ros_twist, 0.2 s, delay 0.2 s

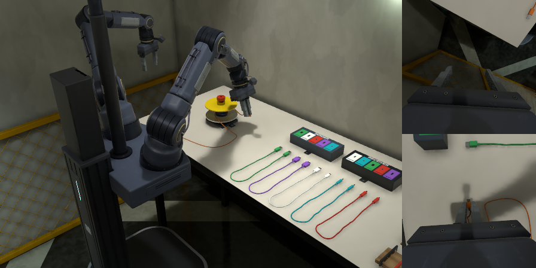R 541 -109 899, 2 -30 -95, -100 -6 0, 10. L 430 475 993, 0 0 -100, -94 -33 0, 80. Base. Camera -629 -1297 1777, 52 69 -51, 77 -63 -5

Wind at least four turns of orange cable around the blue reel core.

right_twist: {linear: {x: -0.199, y: 0.155, z: -0.038}, angular: {x: 0.11, y: -0.04, z: -1.49}}
right_gripper: {position: 0.000}
left_twist: {linear: {x: 0.000, y: 0.000, z: 0.000}, angular: {x: 0.00, y: 0.00, z: 0.00}}
left_gripper: {position: 0.080}
cmd_vel: {linear: {x: 0.000, y: 0.000}, angular: {z: 0.00}}
